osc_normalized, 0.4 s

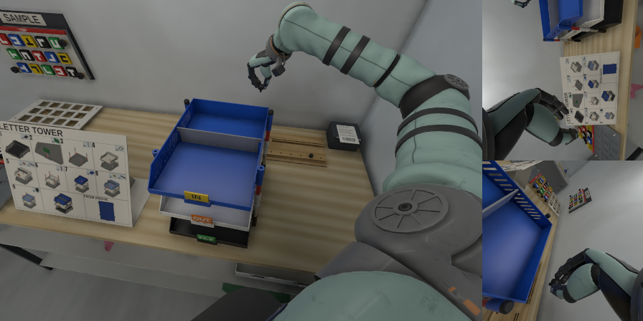R 527 -431 358, 9 -25 -96, 94 33 0, 10, tips 13 28 104, 18 50 105, 3 51 105. L 508 244 396, 55 44 -71, -53 84 11, 28, tips 13 -19 105, 18 -59 106, 3 -59 105. Base. Head -34 46. Camera 74 -46 671, 55 -39 -73, -56 -83 2

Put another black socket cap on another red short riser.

[0.039, 0.573, 0.103, 0.004, 0.006, 0.286, 1.00, 0.000, 0.000, 0.000, 0.000, 0.000, 0.000, 0.000, 0.000, 0.000, 0.000, 0.000, 0.000, 0.000, 0.000, 0.000, 0.30, 0.000, 0.000, 0.000, 0.000, 0.000, 0.000, 0.000, 0.000, 0.000, 0.000, 0.000, 0.000, 0.000, 0.000]
